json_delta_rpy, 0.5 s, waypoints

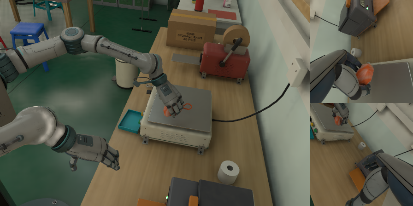R 500 -119 267, 0 0 -100, 94 34 0, 93, tips 15 -10 122, 21 103 119, 4 105 123, -13 105 119, -28 101 98. L 720 245 171, 30 28 -91, -53 84 9, 39, tips 15 -19 122, 21 -75 123, 4 -71 124, -12 -67 120, -27 -68 107. Camera 661 -522 845, -1 77 -64, 100 7 6

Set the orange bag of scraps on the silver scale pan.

{"right": {"position": {"x": -0.2, "y": -0.1, "z": -0.5}, "rotation": {"roll": -0.1, "pitch": 0.0, "yaw": 0.0}}, "left": {"position": {"x": 5.2, "y": 81.3, "z": -16.6}, "rotation": {"roll": 0.3, "pitch": 0.5, "yaw": 3.6}, "grip": 0.26, "thumb": {"thumb_x": 0.0, "thumb_y": -18.5, "thumb_z": -4.2}, "index": {"index_x": 0.0, "index_y": 6.5, "index_z": -0.7}, "middle": {"middle_x": 0.5, "middle_y": 12.6, "middle_z": -4.0}, "ring": {"ring_x": 0.0, "ring_y": 0.5, "ring_z": -0.1}, "little": {"little_x": 0.0, "little_y": 0.2, "little_z": 0.0}}}
